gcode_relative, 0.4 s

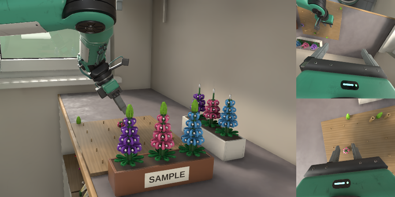R 609 -96 80, 51 -2 -86, -3 -100 1, 38. L 626 63 431, 0 0 -100, 0 100 0, 110. Base. Camera 316 -996 358, 38 89 -25, 92 -39 2

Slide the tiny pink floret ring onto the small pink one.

T1 G91 G1 X-4.2 Y7.3 Z-2.2
T2 G91 G1 X0.0 Y0.1 Z0.0
